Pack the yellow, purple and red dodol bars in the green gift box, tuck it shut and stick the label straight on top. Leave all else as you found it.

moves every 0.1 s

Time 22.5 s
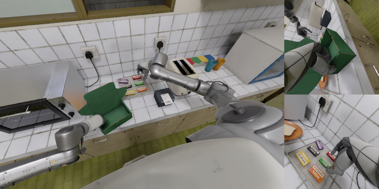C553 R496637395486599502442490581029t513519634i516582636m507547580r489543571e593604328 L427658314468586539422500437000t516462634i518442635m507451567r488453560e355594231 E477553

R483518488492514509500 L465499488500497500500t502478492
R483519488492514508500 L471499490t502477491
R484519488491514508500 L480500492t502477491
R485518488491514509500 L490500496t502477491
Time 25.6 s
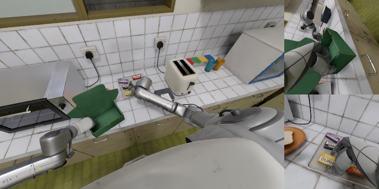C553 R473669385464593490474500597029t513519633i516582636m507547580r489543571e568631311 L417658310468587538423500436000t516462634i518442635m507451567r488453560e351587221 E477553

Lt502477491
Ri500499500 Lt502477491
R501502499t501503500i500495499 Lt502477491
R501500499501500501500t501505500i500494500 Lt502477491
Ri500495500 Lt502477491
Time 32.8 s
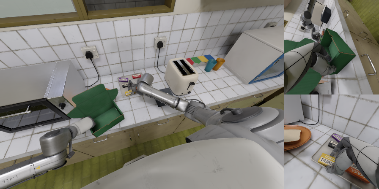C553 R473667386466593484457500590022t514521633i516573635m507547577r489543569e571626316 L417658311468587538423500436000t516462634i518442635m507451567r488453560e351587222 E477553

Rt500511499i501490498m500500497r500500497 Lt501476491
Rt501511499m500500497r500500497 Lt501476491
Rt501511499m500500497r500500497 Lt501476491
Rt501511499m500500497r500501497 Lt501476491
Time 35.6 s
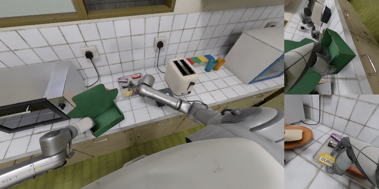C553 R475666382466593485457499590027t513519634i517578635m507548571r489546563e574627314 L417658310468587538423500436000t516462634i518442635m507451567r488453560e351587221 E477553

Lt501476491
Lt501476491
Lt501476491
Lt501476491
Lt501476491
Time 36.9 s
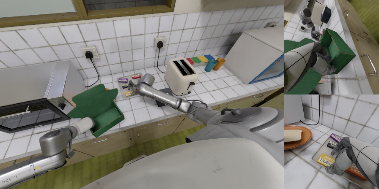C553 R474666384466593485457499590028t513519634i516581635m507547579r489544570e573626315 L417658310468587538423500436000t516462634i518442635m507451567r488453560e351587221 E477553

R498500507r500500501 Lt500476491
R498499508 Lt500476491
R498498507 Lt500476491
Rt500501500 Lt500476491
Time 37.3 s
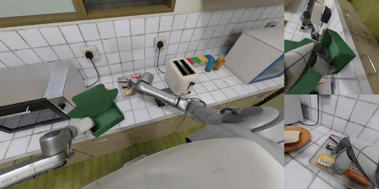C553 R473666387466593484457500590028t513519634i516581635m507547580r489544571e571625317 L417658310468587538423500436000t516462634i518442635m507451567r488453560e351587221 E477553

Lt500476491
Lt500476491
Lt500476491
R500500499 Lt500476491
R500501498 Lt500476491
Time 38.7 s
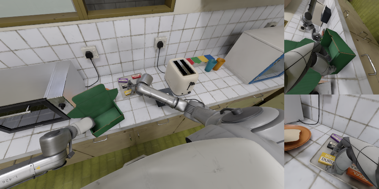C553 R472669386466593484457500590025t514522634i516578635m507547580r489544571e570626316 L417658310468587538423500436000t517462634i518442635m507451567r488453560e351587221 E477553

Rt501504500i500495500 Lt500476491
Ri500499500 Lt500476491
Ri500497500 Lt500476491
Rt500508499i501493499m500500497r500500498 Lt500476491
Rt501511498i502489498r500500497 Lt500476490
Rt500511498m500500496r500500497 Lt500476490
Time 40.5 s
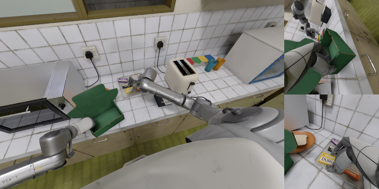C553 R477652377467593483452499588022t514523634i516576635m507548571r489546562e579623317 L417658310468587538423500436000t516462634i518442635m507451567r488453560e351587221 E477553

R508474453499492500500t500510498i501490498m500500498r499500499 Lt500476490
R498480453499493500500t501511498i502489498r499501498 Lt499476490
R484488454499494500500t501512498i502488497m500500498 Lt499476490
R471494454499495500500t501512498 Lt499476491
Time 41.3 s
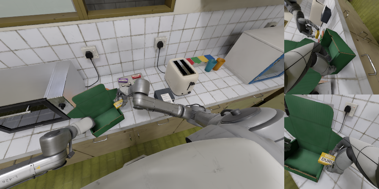C553 R460643341470593479441499581022t514524634i517575635m507548568r488547561e571630310 L417658310468587538423500436000t516462634i518442635m507451567r488453560e351587221 E477553

R461507466499498501500t501512497 Lt499476490
R466513472t501511498i501489498 Lt499476490
R475523483500499500500t501510498i501491498m500501499 Lt499476490
R483531492t500507499i500494499m500501500 Lt499476490
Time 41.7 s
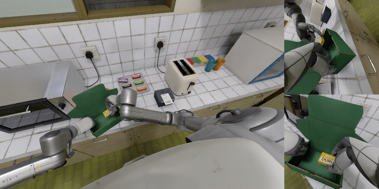C553 R446649330470593477439500579022t514524634i516575635m507548568r488547561e558635305 L417658310468587538423500436000t517462634i518442635m507451567r488453560e351587221 E477553

R489536499t500507499m500500502r500499501e496505491 Lt499476490
R492537501t501508499i501492499 Lt499476490
R495531502t500509498i501491498 Lt499476491
R498524501t501510498i502490498m500500499r500501500 Lt499476491
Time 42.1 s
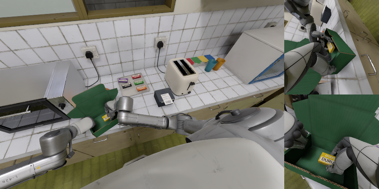C553 R441664329470593477439500579022t514524634i516576636m507548570r489546561e556638301 L417658310468587538423500436000t517462634i518442635m507451567r488453560e351587221 E477553

R500515500t500510498i501490498r500501499 Lt499476491
R501509500t500507499i500494499 Lt499476491
Rt500506499i500495499m500500501r501499501 Lt499476491
Rt500506499m500499502r501499502 Lt499476491
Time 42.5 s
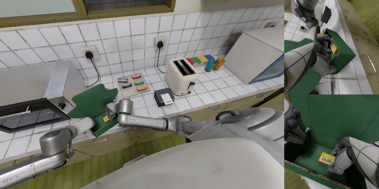C553 R441668330470593477439500579022t514524634i516576636m507548569r489546561e556638299 L417658310468587538423500436000t516462634i518442635m507451567r488453560e351587221 E477553

Rt500506499i501494499m500499503r500499503 Lt499476490
Rt500506499 Lt499476490
Rt500505499i501494499 Lt499476490
Rt500502500i500498500r500500499 Lt499476490
Rt500499500i499500500m500500499 Lt499476490
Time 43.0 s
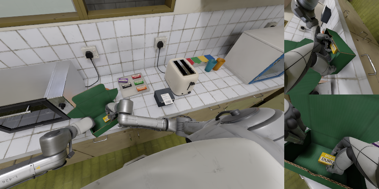C553 R441668330470593477439500579022t514523634i516576636m507547572r489545564e556638299 L417658310468587538423500436000t517462634i518442635m507451567r488453560e351587221 E477553

Ri500501500 Lt499476491
Lt499476491
Rt500499500i500501500 Lt499476491
Rt500498500i500502500 Lt499476491
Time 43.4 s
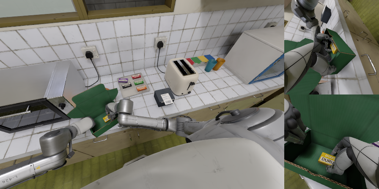C553 R441668330470593477439500579024t514522634i516578636m507547571r489545563e556638299 L417658310468587538423500436000t516462634i518442635m507451567r488453560e351587221 E477553

Rt499495500i500506500m500500501r500500501 Lt499476490
Ri500506500m500500505r500499505 Lt499476490
Rm500500507r500499506 Lt499476490
Rm500500506r500499506 Lt499476490
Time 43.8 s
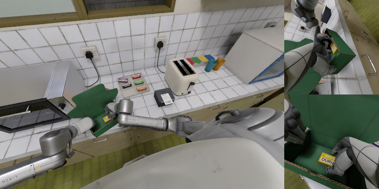C553 R441668330470593477439500579032t513518634i516584636m507547574r489544566e556638299 L417658310468587538423500436000t517462634i518442635m507451567r488453560e351587221 E477553

Rm500500504 Lt499476490
Rr500499502 Lt499476491
R501496499t500501500m500500502 Lt499476491
R502491499r500500501 Lt499476491
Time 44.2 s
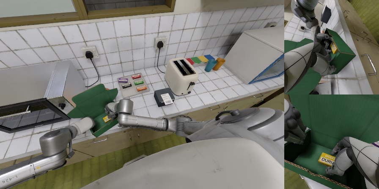C553 R441668330470593477439500579032t513517634i516584636m507547579r489543571e556638300 L417658310468587538423500436000t517462634i518442635m507451567r488453560e351587221 E477553

R505480499 Lt499476491
R508468499 Lt499476490
R512460500e504492515 Lt499476490
R517457502500501500500i500499500e507490517 Lt499476490
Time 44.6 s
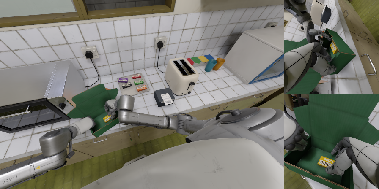C553 R444657330470593477439499579032t513518634i516584636m507547580r489544571e558637303 L417658310468587538423500436000t517462634i518442635m507451567r488453560e351587221 E477553

R526463510500502500500 Lt498476490
R533473519500503500500 Lt498476490
R539483528500504499500 Lt498476490
R541489533500505499500 Lt498476491
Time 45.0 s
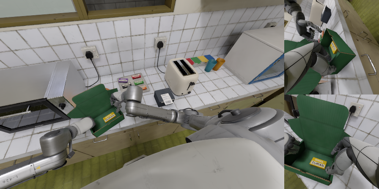C553 R456645337469593479443499582031t513518634i516584636m507547580r489544571e566633308 L417658310468587538423500436000t517462634i518442635m507451567r488453560e351587221 E477553

R542494537500506500500 Lt498476491
R541496539500508500500 Lt498476491
R538498541500509500500 Lt498476490
R534499542500510500500e522489506 Lt498476490
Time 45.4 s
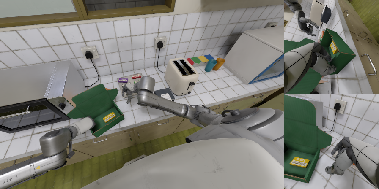C553 R472643353467593482452500587031t513518634i516584636m507547580r489544571e579628309 L417658310468587538423500436000t516462634i518442635m507451567r488453560e351587221 E477553

R526500544500511500500 Lt498476490
R516502547500512500500 Lt498476490
R503504549501512500500 Lt498476491
R492506551501513499500 Lt498476491
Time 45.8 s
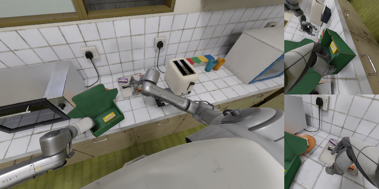C553 R479644373464592487466500594031t513518634i516584636m507547580r489544571e580625313 L416658310468587538423500436000t517462634i518442635m507451567r488453560e351587221 E477553

R486506552501514499500 Lt498476491
R485506552501514500500 Lt498476490
R485506552501513500500e464493520 Lt498476490
R485506552501513500500 Lt498476490
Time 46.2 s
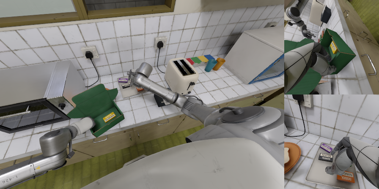C553 R474647395463593493484501599031t513518634i516584636m507547580r489544571e566624321 L417658310468587538423500436000t517462634i518442635m507451567r488453560e351587221 E477553

R486505550501513500500 Lt498476490
R486505547501512500500 Lt498476491
R489504537502510500500 Lt498476491
R492502525502507500500 Lt498476491
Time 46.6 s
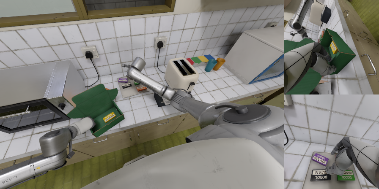C553 R468650415462593499500501600031t513518634i516584636m507547580r489544571e551619328 L417658310468587538423500436000t517462634i518442635m507451567r488453560e351587221 E477553

R496501512501504500500 Lt498476490
R498499504 Lt498476490
Lt498476490
R500499499 Lt498476490
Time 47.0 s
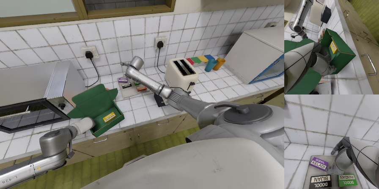C553 R467650418462593501504500600031t513518634i516584636m507547580r489544571e548618329 L417658310468587538423500436000t517462634i518442635m507451567r488453560e351587221 E477553

R500500499 Lt498476490
R493511500 Lt498476490
R483526501501501500500 Lt498476490
R477534500e474500497 Lt498476490
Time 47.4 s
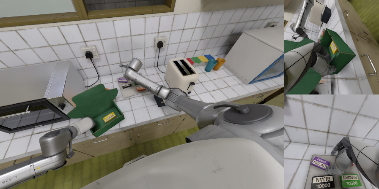C553 R464655419462593502504500600031t513518634i516584636m507547580r489544571e544618329 L417658310468587538423500436000t517462634i518442635m507451567r488453560e351587221 E477553

R478534500e474499498 Lt498476490
R484527500500500500500 Lt498476490
R489518499 Lt498476490
R494509499 Lt498476490
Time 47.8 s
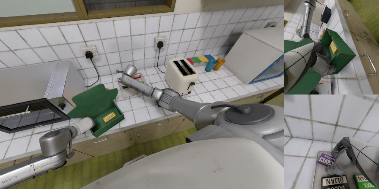C553 R456667419463593502504500600031t513518634i516584636m507547580r489544571e536618328 L417658310468587538423500436000t517462634i518442635m507451567r488453560e351587221 E477553

R498506499 Lt498476491
Lt498476490
Lt498476491
Ri500498500 Lt498476491
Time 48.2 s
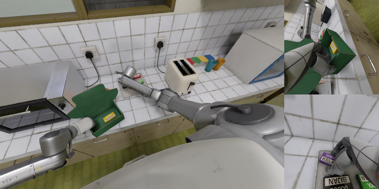C553 R455668419463593502504500600031t513518634i516584636m507547580r489544571e534618327 L417658310468587538423500436000t517462634i518442635m507451567r488453560e351587221 E477553

Rt501504500i501494500 Lt498476491
Ri501493500 Lt498476490
Rt501504500i500493500 Lt498476490
Rt501504500i500493500 Lt498476490
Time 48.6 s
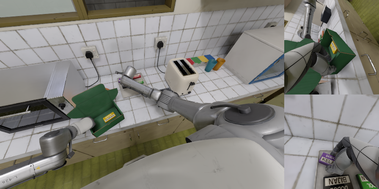C553 R455668419463593502504500600025t514521634i517577636m507547580r489544571e534618327 L417658310468587538423500436000t517462634i518442635m507451567r488453560e351587221 E477553

Rt501504500i500493499 Lt498476490
Rt500502500i500496499 Lt498476490
Rt501507499i501492498m500500498r500500498 Lt498476490
Rt501512498i501489497m500500496r500500497 Lt498476490
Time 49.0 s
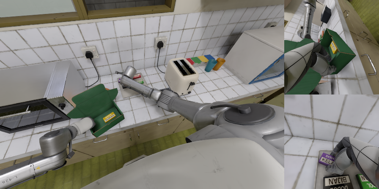C553 R455668419463593502504500600023t514521634i516574636m507547580r489544571e534618327 L417658310468587538423500436000t517462634i518442635m507451567r488453560e351587221 E477553

Rt501512497i501488497r500500497 Lt498476490
Rt501513497i501487497m500500497r500500497 Lt498476490
Rt501513497m500500497r500500497 Lt498476491
Rt501513498m500500497r500500497 Lt498476491
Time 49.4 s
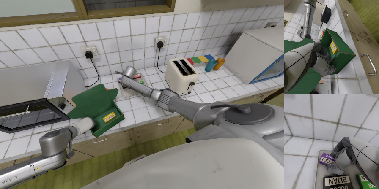C553 R455668419463593502504500600022t514522634i516574635m507547574r489544566e534618327 L417658310468587538423500436000t517462634i518442635m507451567r488453560e351587221 E477553

Rt501512498m500500497r500501497 Lt498476491
R502496499t501512498m500500497r500501497 Lt498476490
R503491499t500512498m500500497r500501497 Lt498476490
R504482498t500512498m500500497r500501497 Lt498476490
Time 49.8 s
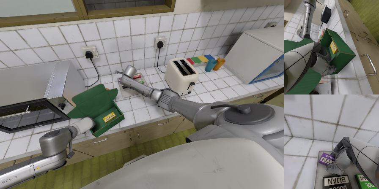C553 R456666419463593502504500600022t514522634i516574635m507547571r489545562e535618327 L417658310468587538423500436000t517462634i518442635m507451567r488453560e351587221 E477553

R506475496500499500500t500512498m500501497 Lt498476490
R510473487500497500500t500513498r500501498 Lt497476490
R514475476500494500500t500513498r500501499 Lt497476490
R518479465500491500500t500513498 Lt497476490
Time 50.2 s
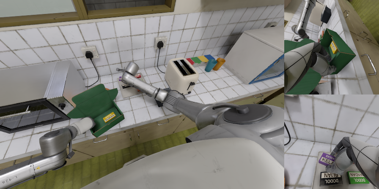C553 R460656412463593501499499600023t514522634i516574635m507548568r489546560e543620327 L417658310468587538423500436000t517462634i518442635m507451567r488453560e351587221 E477553

R521483456500489500500t500512498e542511489 Lt497476490
R523486451499488500500t500512498 Lt497476490
R524487450499488500500t500513498 Lt497476491
R523487450499487500500t500513498 Lt497476491
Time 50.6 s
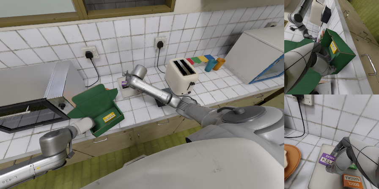C553 R467651395463593496485499599023t514522634i516573635m507548568r489546560e560625320 L417658310468587538423500436000t517462634i518442635m507451567r488453560e351587221 E477553

R523487450499487500500t500513498 Lt497476491
R522486450499487500500t500513498e540499487 Lt497476490
R522487450499487500500t499513497e539497488 Lt497476490
R514489451499487500500t499513497e531497489 Lt497476490
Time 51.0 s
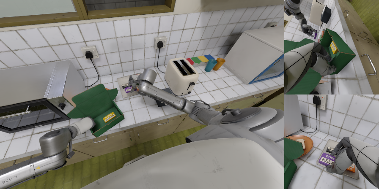C553 R477645372465593489466498594023t514522634i516573635m507548568r489546560e577626314 L417658310468587538423500436000t517462634i518442635m507451567r488453560e351587221 E477553

R504491452498488500500t499513497 Lt497476490
R490494454499488500500t499512498 Lt497476491
R476497455499488500500t499512498 Lt497476491
R467499456499489500500t499512498 Lt497476491
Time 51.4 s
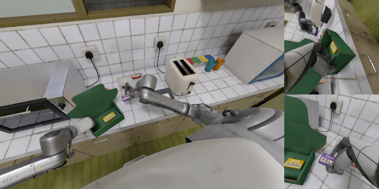C553 R471643353467593483451499587023t514522634i516573635m507548568r489546560e579628310 L417658310468587538423500436000t516462634i518442635m507451567r488453560e351587221 E477553

R464499458499490500500t499513498 Lt497476490
R462500459499491500500t499513498 Lt497476490
R460501461500493500500t499513498 Lt497476490
R461505465500495500500t499513497 Lt497476490
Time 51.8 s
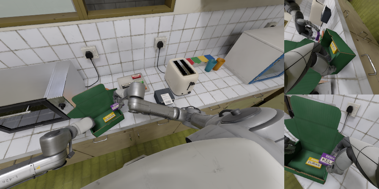C553 R455644337470593479442499581023t514522634i516573635m507548568r489546560e567632309 L417658310468587538423500436000t517462634i518442635m507451567r488453560e351587221 E477553

R464509470499496501500t499513497i502488497 Lt497476490
R471517479499497501500t499513497e478506494 Lt497476490
R479525489500498501500t499512498 Lt497476490
R486530496t499512498 Lt497476490
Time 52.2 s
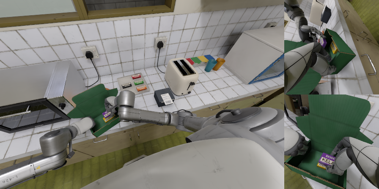C553 R444652329470593477439500579023t514522634i516573635m507548568r489546560e557635306 L417658310468587538423500436000t517462634i518442635m507451567r488453560e351587221 E477553

R491532500t499513498 Lt497476490
R494528501t499513498 Lt497476491
R497522501t499513498 Lt497476491
R499514499t499513498 Lt497476491
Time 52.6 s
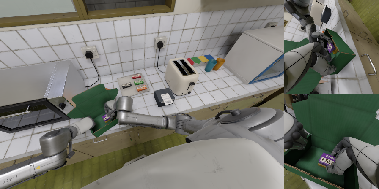C553 R441662330470593477439500579023t514522634i516573635m507548568r489546560e556637302 L417658310468587538423500436000t517462634i518442635m507451567r488453560e351587221 E477553

R501508499t498513498 Lt497476490
Rt498513498 Lt497476490
R501500500t498513497 Lt497476490
Rt498513497 Lt497476491
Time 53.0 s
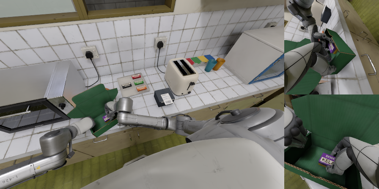C553 R441665330470593477439500579023t514522634i516573635m507548568r489546560e556638301 L417658310468587538423500436000t517462634i518442635m507451567r488453560e351587221 E477553

Rt498513497 Lt497476491
Rt499511498i502489498 Lt497476490
Rt499505499i501495499 Lt497476490
Rt500499500i499500500 Lt497476490
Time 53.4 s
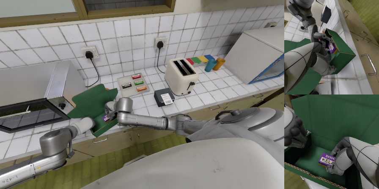C553 R440665330470593477439500579023t514522634i517574636m507548568r489546560e556638301 L417658310468587538423500436000t517462634i518442635m507451567r488453560e351587221 E477553

Ri499500500 Lt497476491
Ri500501500 Lt497476490
Rt500499500 Lt497476490
Rt500498500i501502500 Lt497476491
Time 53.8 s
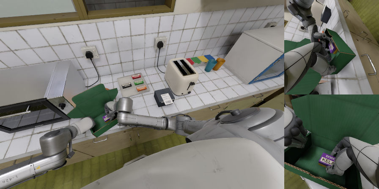C553 R441665330470593477439500579026t514520634i516575636m507548568r489546560e556638301 L417658310468587538423500436000t517462634i518442635m507451567r488453560e351587221 E477553

Rt499495500i500507500m500500502r500499502 Lt497476491
Ri500508500m500499506r500499505 Lt497476490
Rt500498500m500500506r500497507 Lt497476490
Rt500501500m500500507r500498507 Lt497476490
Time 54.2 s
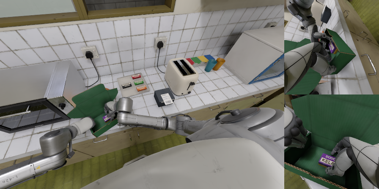C553 R441665330470593477439500579034t513516634i516583636m507548574r489544566e556638301 L417658310468587538423500436000t517462634i518442635m507451567r488453560e351587221 E477553

Rt500502500m500500506r500499506 Lt497476490
Lt497476490
R502496500m500499503 Lt497476490
R503490500 Lt497476490
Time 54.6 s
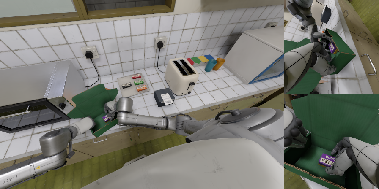C553 R441664330470593477439500579032t513517634i516584636m507547580r489544571e556638301 L417658310468587538423500436000t517462634i518442635m507451567r488453560e351587221 E477553

R506479499 Lt497476490
R509467498 Lt497476490
R517462501501500499500e507491517 Lt497476491
R524463507501500498500i500499500 Lt497476491
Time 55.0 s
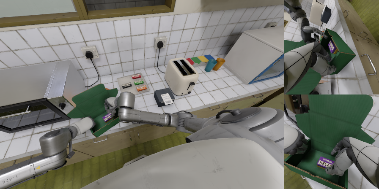C553 R444653330470593478439499579031t513517634i516584636m507547580r489544571e558636305 L417658310468587538423500436000t517462634i518442635m507451567r488453560e351587221 E477553

R533472518501501497500t500502500i500497500 Lt496476490
R539480527502502495500t500506499i500493499m500500498r500500499 Lt497476490
R542488534503502494500t500501500i500500499m499500500r500500501 Lt497476490
R541492537504503492500i500502500 Lt497476491
